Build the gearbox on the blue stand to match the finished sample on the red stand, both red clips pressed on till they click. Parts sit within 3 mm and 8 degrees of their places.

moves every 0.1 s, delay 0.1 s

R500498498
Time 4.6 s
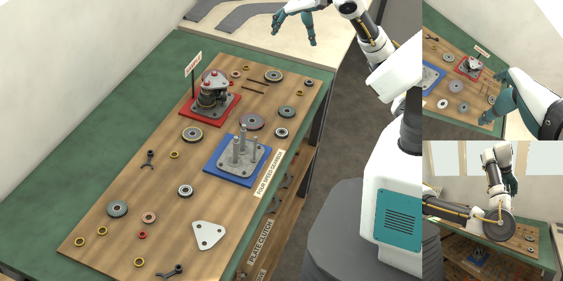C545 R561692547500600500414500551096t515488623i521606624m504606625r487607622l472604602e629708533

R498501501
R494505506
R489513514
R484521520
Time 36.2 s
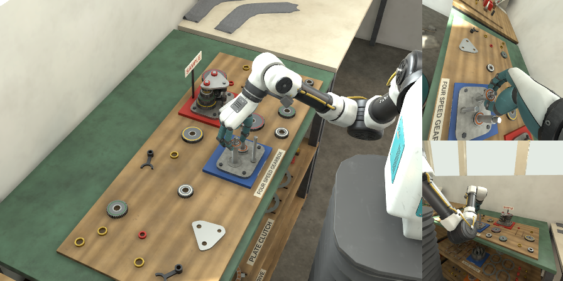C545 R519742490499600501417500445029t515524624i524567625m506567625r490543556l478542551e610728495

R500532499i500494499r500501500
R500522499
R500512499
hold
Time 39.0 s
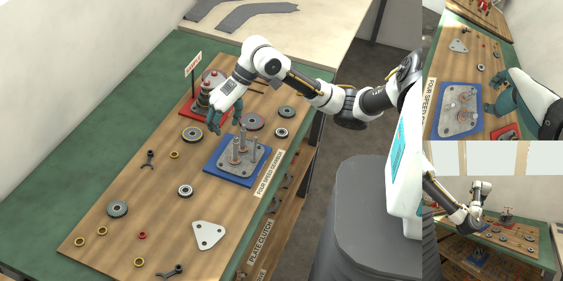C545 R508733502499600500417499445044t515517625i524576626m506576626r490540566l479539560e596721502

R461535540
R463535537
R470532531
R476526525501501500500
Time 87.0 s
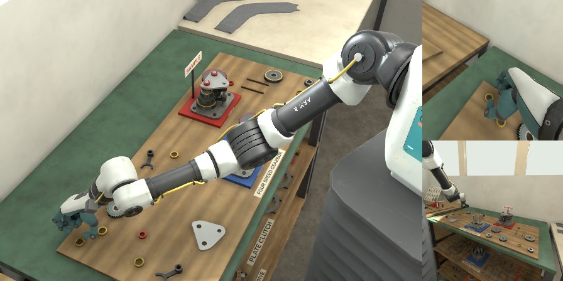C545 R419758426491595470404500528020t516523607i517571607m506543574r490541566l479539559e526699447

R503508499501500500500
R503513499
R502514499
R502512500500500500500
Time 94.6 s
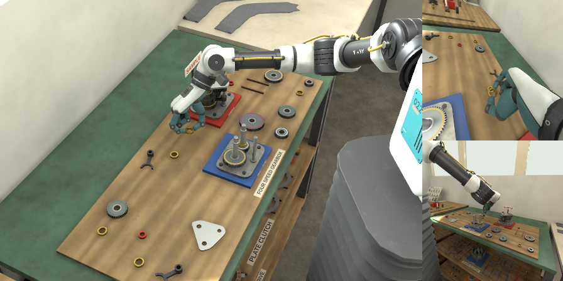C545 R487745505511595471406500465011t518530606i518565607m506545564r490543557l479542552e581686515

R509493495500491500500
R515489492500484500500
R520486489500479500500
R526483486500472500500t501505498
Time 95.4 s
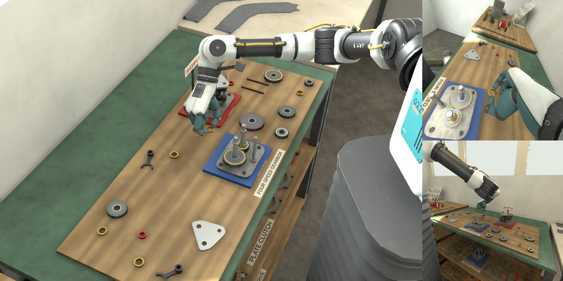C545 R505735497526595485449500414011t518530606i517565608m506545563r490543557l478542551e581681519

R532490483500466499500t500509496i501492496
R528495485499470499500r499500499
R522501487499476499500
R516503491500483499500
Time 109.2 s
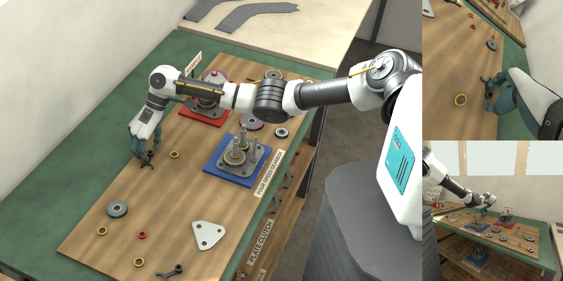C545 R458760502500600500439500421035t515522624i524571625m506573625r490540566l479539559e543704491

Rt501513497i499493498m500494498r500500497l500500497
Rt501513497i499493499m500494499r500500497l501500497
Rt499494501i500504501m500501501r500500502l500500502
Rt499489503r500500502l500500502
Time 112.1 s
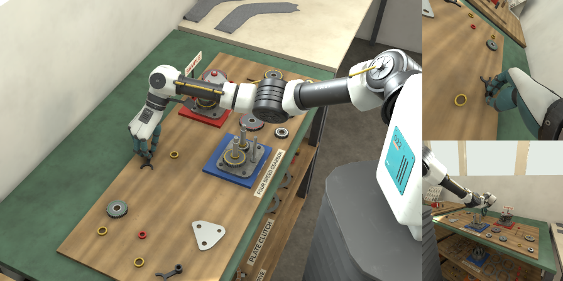C545 R458760502500600500439500421012t515534624i524560625m506560625r490540558l479540553e543704491

Rt501511496
Rr500501498l500501499
Ri498493498m500495498l500501499
Rt501511497r499501499
Rt501512497r499502499l500501499
R501496499
R501490499t501513496e498490499
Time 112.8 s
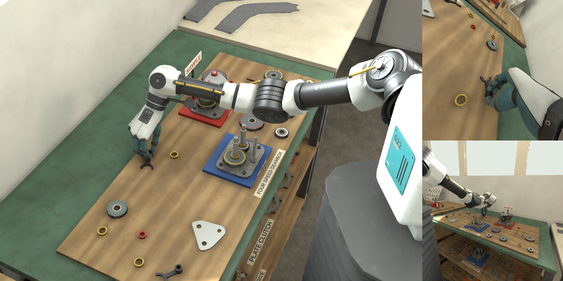C545 R458760502500600500439500421012t515534624i524560626m506560625r490543556l478542551e543704491

R501481499e498480498
R501473499500500501500i499492497m500494497e498472498
R502470499e498471498
R502473499e498472498
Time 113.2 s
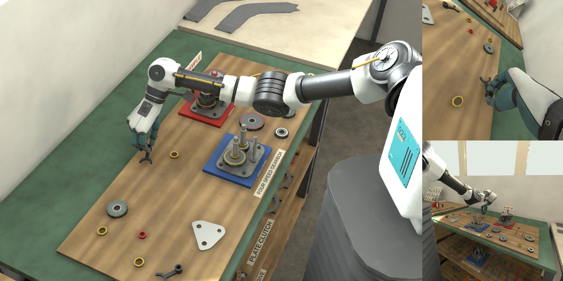C545 R457751502499600500439499421011t515534624i524560625m506560625r490543556l478542551e543695491

R502476499e497473497
R501478498e497472497
R501478499e496472497
R502478499e497473497
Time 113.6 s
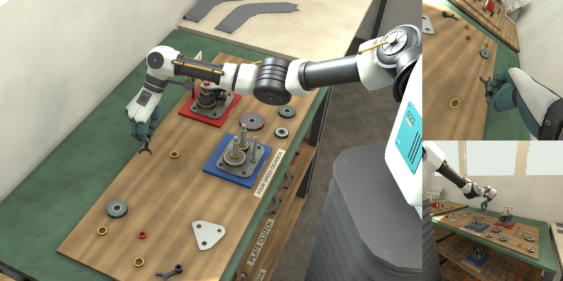C545 R457742502499600500439499421011t515534624i524560625m506560625r490543556l478542551e542685490

R503478499e497473498
R502476499e497472498
R502477499e497472498
R502480498e496473497
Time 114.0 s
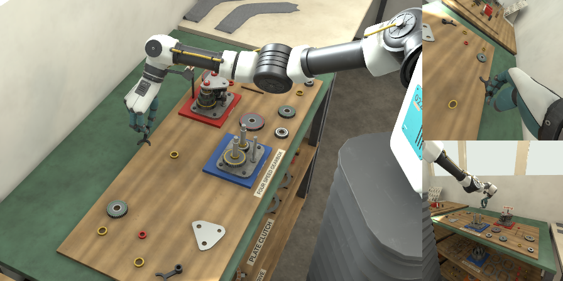C545 R457733502499600500439499421011t515534624i524560625m506560625r490543556l478542551e541675489

R502485498e495473496
Re495482497
R502496499
hold
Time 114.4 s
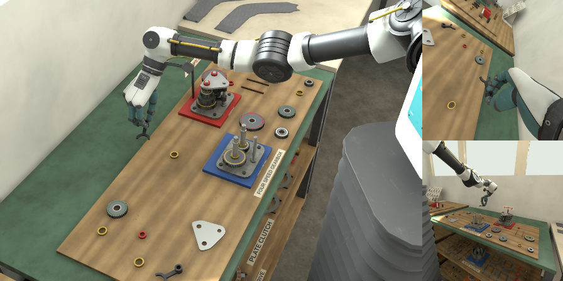C545 R457730502499600500439499421011t515534624i524560625m506560625r490543556l478542551e540668488

hold
hold
hold
B500500496
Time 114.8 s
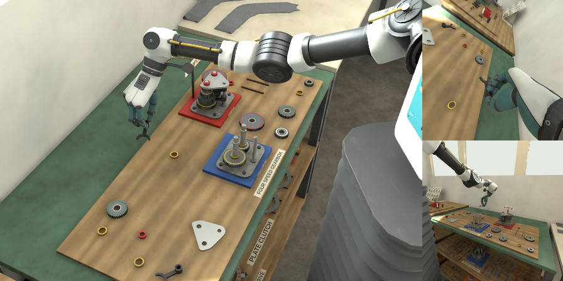C545 R457730502499600500439499421011t515534624i524560625m506560625r490543556l478542551e540668489

Rt502514495 B500500482
B500500464
B500500451
R503497499500500500500 B500500447
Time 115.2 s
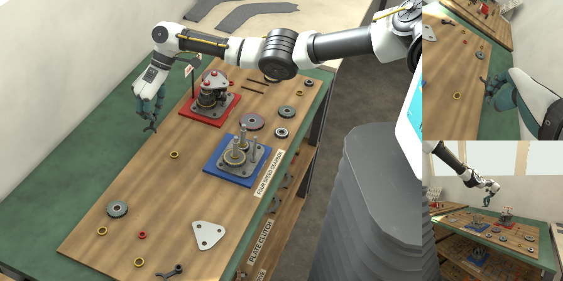C545 R466730515500600500432500427011t515534624i524560625m506560625r490543556l478542551e548668494

B500500455
B500500472
hold
hold
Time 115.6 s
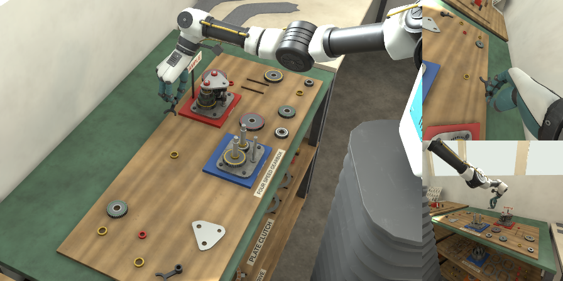C545 R477730528499600500426499433011t515534624i524560625m506560625r490543556l478542551e556668499

hold
hold
hold
hold
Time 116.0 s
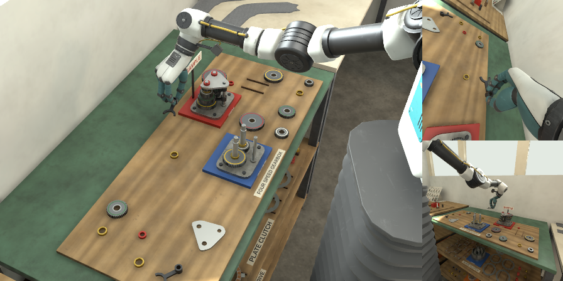C545 R476730527500600500426500433011t515534624i524560625m506560625r490543556l478542551e555668499

R507496495500503500500
R512494492500507500500
R519494488500511500500
R522492486500513500500
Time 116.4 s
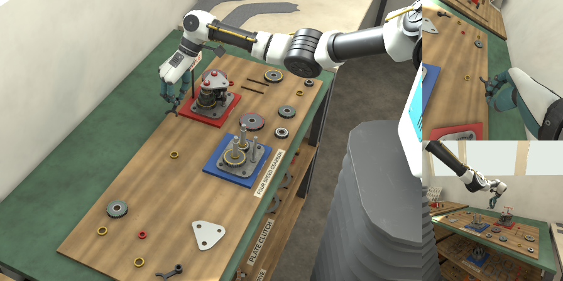C545 R480729525500600500420500439011t515534624i524560625m506560625r490543556l478542551e566677502

R525492484500514500500
R528491482500516500500
R533491479500519500500
R537490476500522500500
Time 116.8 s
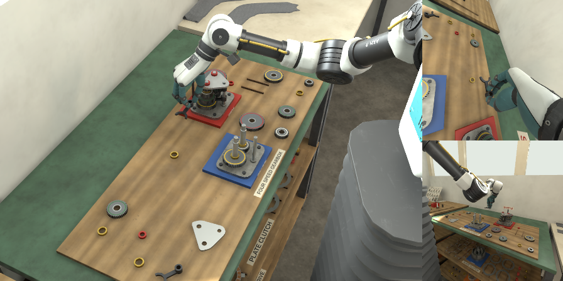C545 R491727518500600501409500459011t515534624i524560625m506560625r490543556l478542551e588685507

R543490472499526500500
R547492469499529500500
R548494467499530500500
R548496467499530500500
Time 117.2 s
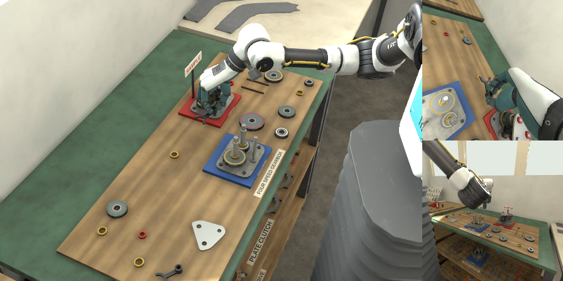C545 R510724506500600501400500497011t515534624i524560625m506560625r490543556l478542551e613686510

R547500468500530500500
R546503470500529500500
R538506475500525499500
R530507480500519499500
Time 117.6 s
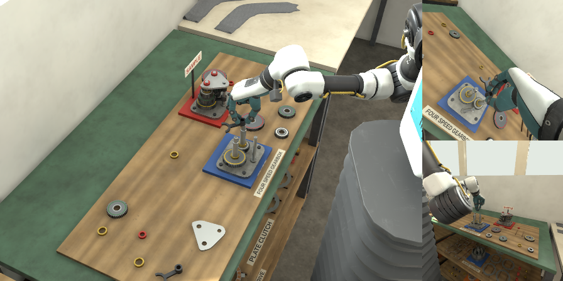C545 R528725495499600500406499535011t515534624i524560625m506560625r490543556l478542551e629696491

R519507486500513498500
R511505492500508499500
R504502496
R501500498500501499500
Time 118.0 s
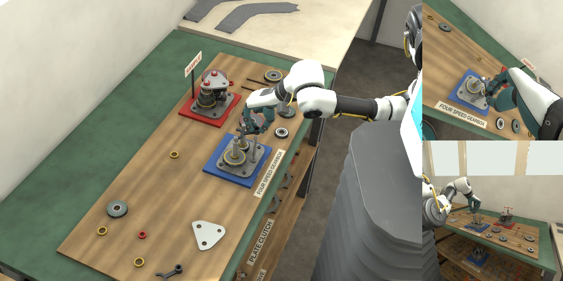C545 R534727491499600500412499548011t515534624i524560625m506560625r490543556l478542551e633701477

hold
hold
hold
hold
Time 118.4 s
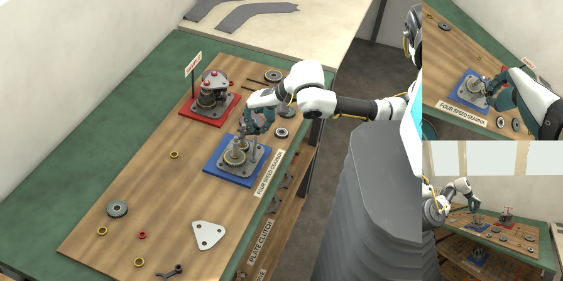C545 R534727491500600500412500548011t515534624i524560625m506560625r490543556l478542551e632701477

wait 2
R499499499
R498500499
R497501499
hold
R498499499
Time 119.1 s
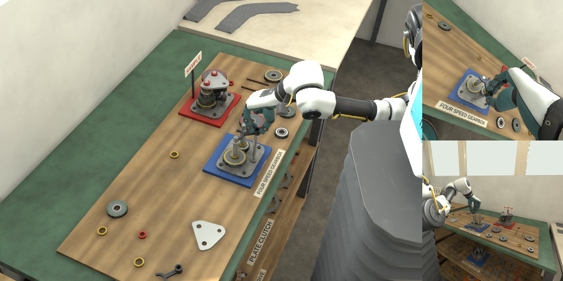C545 R533728491500600500412500548011t515534624i524560625m506560625r490543556l478542551e632702476

hold
hold
R499500499499501501500
R499502499498502503500
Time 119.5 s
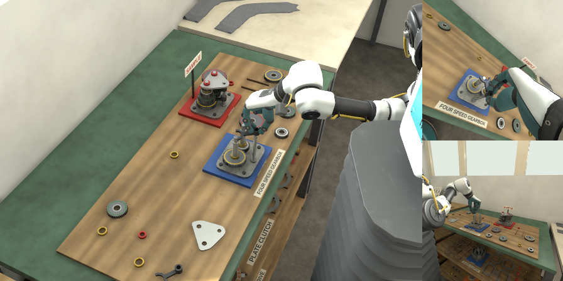C545 R533728491500600500412500548011t515534624i524560625m506560625r490543556l478542551e632701477

R499507499
R500511499
R500513499
R499513499
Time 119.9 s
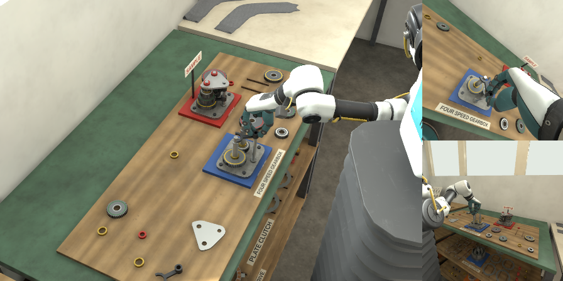C545 R533732491498600498413499549011t515534624i524560625m506560625r490543556l478542551e634701476

R499513499
R499513499
R499518499
R499522499
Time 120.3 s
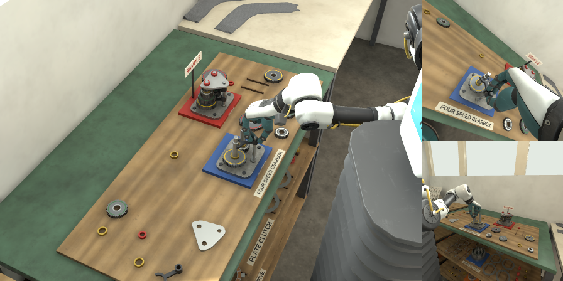C545 R533738491498600498413499549011t515534624i524560625m506560625r490543556l478542551e635702473

R499524499
R499523499
R499517499
R499510499
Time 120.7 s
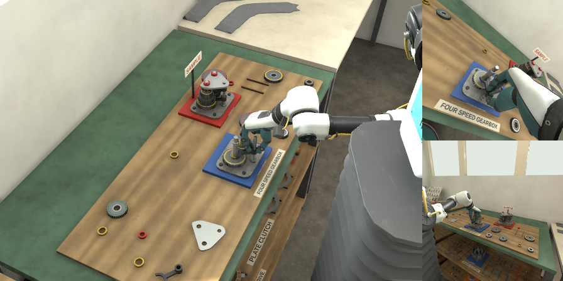C545 R533748491498600498413499549011t515534624i524560625m506560625r490543556l478542551e635702470

hold
hold
hold
Rt501507498i499496499m500497499
Rt500499500i500499500m500499500
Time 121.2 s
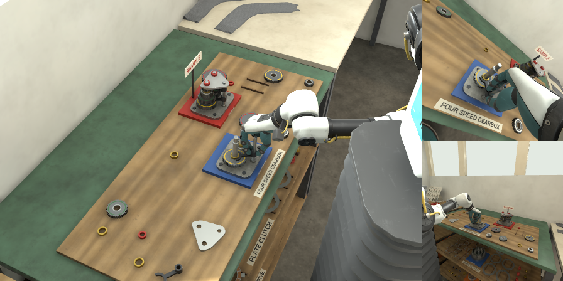C545 R533749491497600498413499549011t515534624i524560625m506560625r490543556l478542551e635702470

Rt500498500i500502500m500502500
Rt500496500i500504500m500504500
R500499499t500494500i500508500m500508500r500499502l500499501
Ri499507500m500508500r501497503l501497503
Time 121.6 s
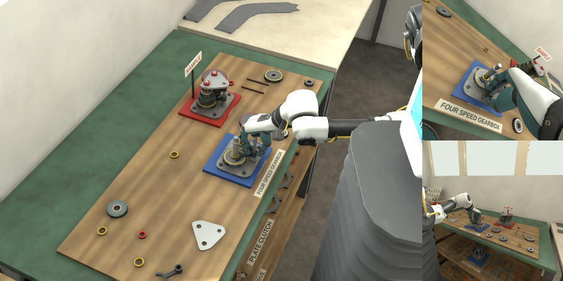C545 R533749491497600498413499549018t515530624i525563625m506563625r490543556l478542551e635702470

Ri499504500m500507500r500498506l500499504
Rm500505500r500499504l500499503
R499495500l501499505
R499488500m500501501r500500502
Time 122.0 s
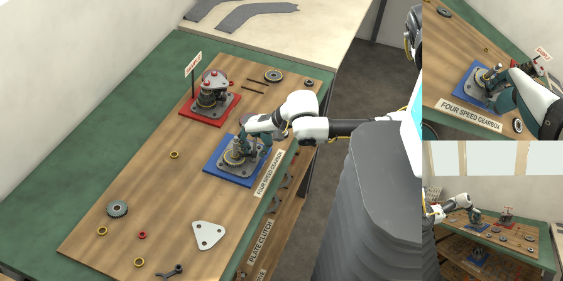C545 R533749491497600498413499549029t515526624i524568625m507571625r490540561l478540555e635702470

R499476499m500498501r500500502l501500504
R499464499r500500502l500500502
R495455500m499497500r500500502
R486452502500499499500r500500502
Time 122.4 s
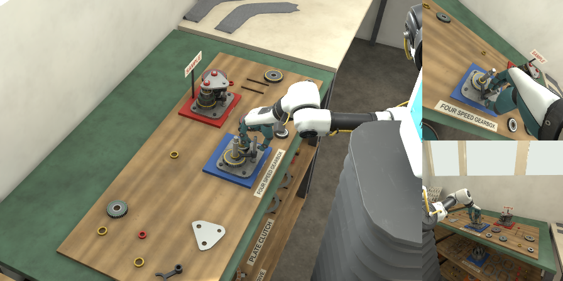C545 R533738491497600498413498549028t515526624i524568625m507570626r490540564l479539559e634701474

R470461505500498499500r500500502
R452477509500496499500m500499500
R441496512500495499500
R439509513501494500500
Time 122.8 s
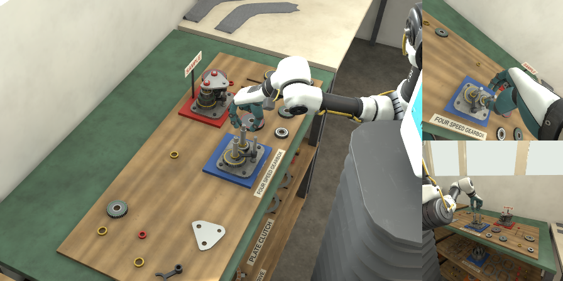C545 R519725494498600498411499546028t515526624i524568625m506568626r490540566l478539560e614703480

R441518512501494500500
R443524511501494500500
R444528511501495500500
R446531511501495501500
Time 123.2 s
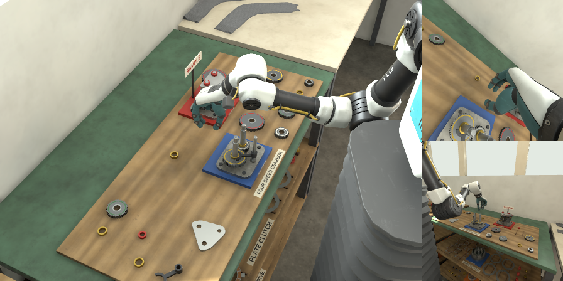C545 R495733500500600499408500538027t515526624i524568625m506568626r490540566l479539560e592703477

R449531510501495501500
R453530509501496501500
R458528508501496501500
R463525507501497501500
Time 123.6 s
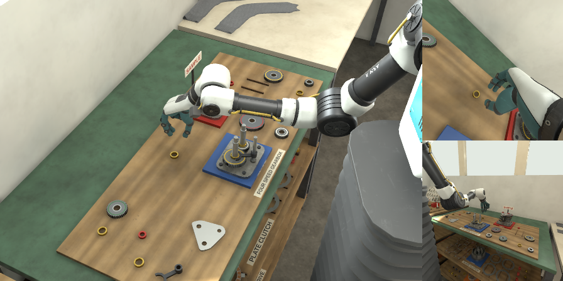C545 R474746505500600499405501532027t515526624i524568625m506568626r490540566l479539560e571696474

R472519506501497501500
R485511502
hold
hold
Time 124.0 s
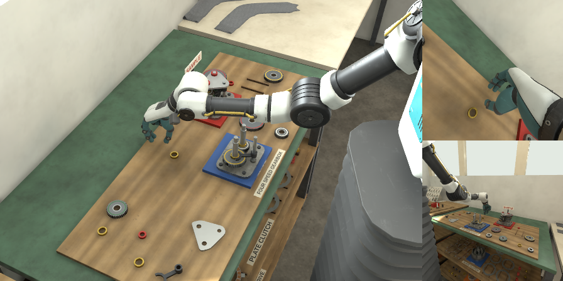C545 R464753507500600499404500529027t515526624i524568625m506568626r490540566l479539560e561690473

R502498499
hold
hold
hold
R502498499
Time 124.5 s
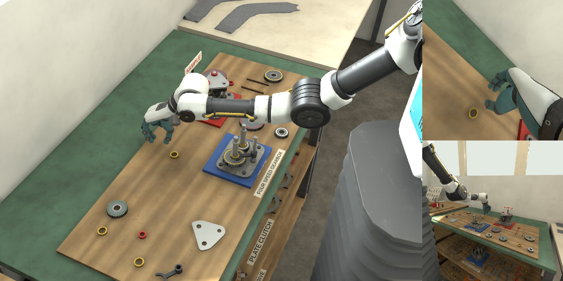C545 R464753507499600500404500529027t515526624i524568625m506568626r490540566l479539560e562690473

hold
hold
hold
hold
B500500505
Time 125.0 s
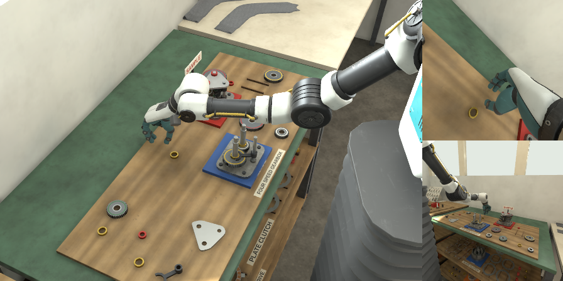C545 R465753507499600500404500529027t515526624i524568625m506568626r490540566l479539560e562691473

B500500518
B500500535
B500500551
B500500562
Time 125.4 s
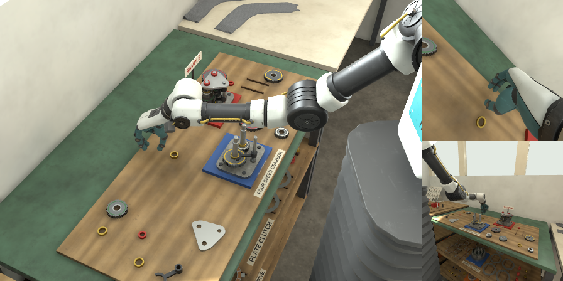C545 R457753494499600500402499520027t515526624i524568625m506568626r490540566l479539560e556690469

B500500568
B500500568
B500500562
B500500550
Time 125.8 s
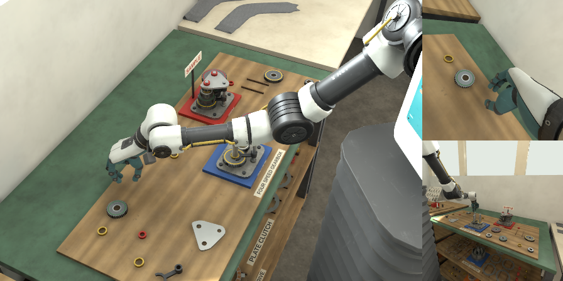C545 R443753463500600500400500501027t515526624i524568625m506568626r490540566l479539560e546690457

B500500536
B500500518
hold
hold
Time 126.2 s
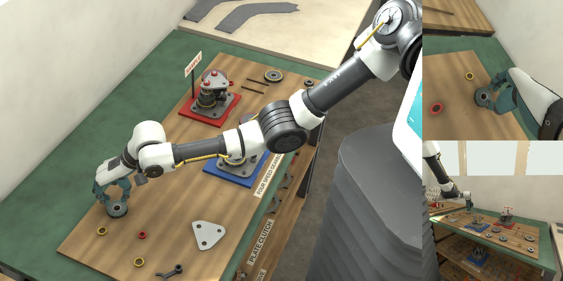C545 R440753452500600500400500494027t515526624i524568625m506568626r490540566l479539560e543691453

hold
hold
hold
hold
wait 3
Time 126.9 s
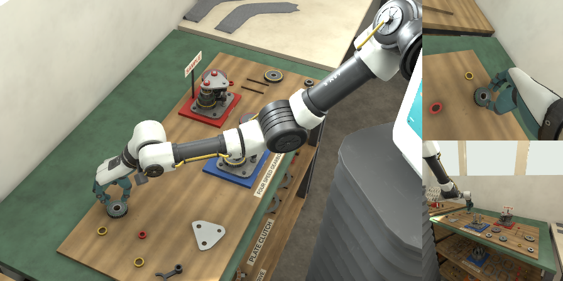C545 R440753452500600500400500495027t515526624i524568625m506568626r490540566l479539560e543691453

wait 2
R502502498t500494500i500506500m500506500
R502506496501499500500t500482500i500518500m500518500
R502511496t500483500m500517500
R501514498t500488500
R501513500
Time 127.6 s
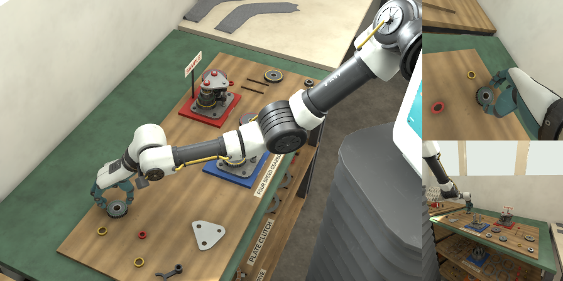C545 R440757451500600500400500494060t515510624i524585626m506584626r490540566l479539560e542690451

R501510500
R501505500
R501502499
hold
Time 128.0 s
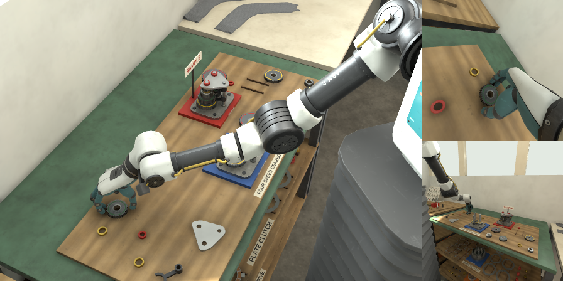C545 R440761452500600500400500494064t515507624i524586625m506586626r490540566l479539560e540688450

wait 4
R502498499
hold
hold
hold
Rt500506500i500495500m500495500
hold
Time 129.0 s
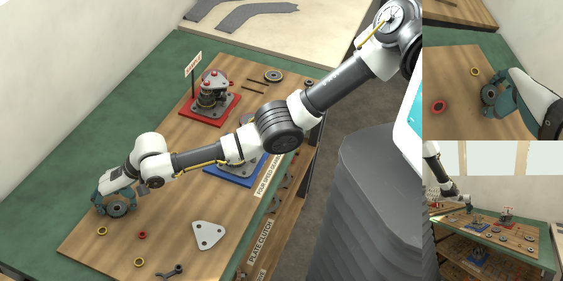C545 R440762451500600500400500494064t515507624i524586625m506586626r490540566l479539560e540688450

Rt500505500i500495500m500495500
Rt500504500i500495500m500495500
Rt500504500i500495500m500495500
Rt500504500i500495500m500494500
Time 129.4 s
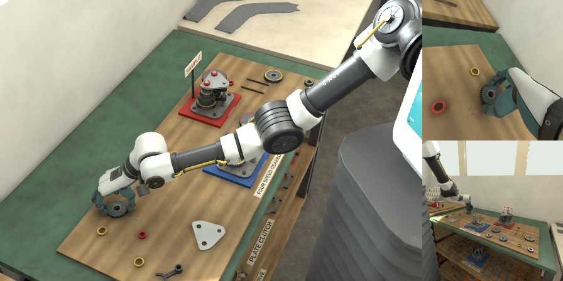C545 R440762451500600500400500494050t515514625i524578626m506578626r490540566l479539560e540688450

Rt500501500i500499500m500499499
R502498500t500507499i500497499m500497498r500500499l500500499
Rt501513498i499495499m500494498r500500497l501500497
Rt501516497i499492499m500492498
Rt501514498r500500497l501501497
Rt500515498i499491499m500490498r500500497l501501497
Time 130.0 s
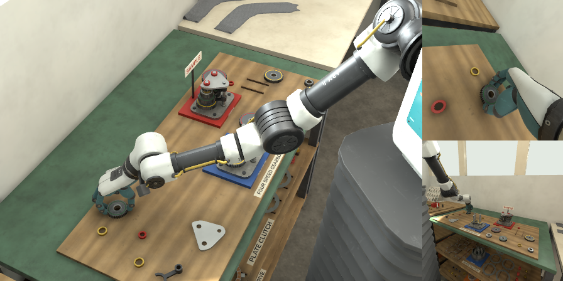C545 R440762451500600500400500494047t516516624i524578625m506578625r490540563l479539557e540689450

hold
Rr500500497l500500498
hold
Rm500492498r500501497l500500498
R501495499
